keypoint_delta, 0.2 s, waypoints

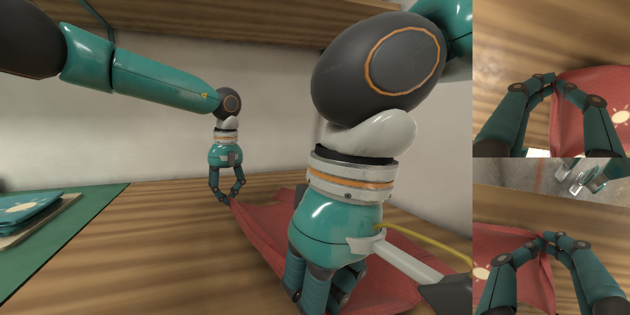R 89 206 126, -2 100 0, -92 -2 -40, 0, tips 0 -18 143, 12 -5 144, -12 -5 144. L -28 205 383, -2 100 4, 92 0 40, 0, tips 0 15 145, 12 -1 146, -12 -2 147. Base. Head 18 14. Camera 285, 0 25 97, 100 0 0

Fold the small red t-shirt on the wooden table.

R499473501491501497491500498t500521491i500485491m500486491 L498474494496498512496499512t500471485i500520488m500521488 B500500500
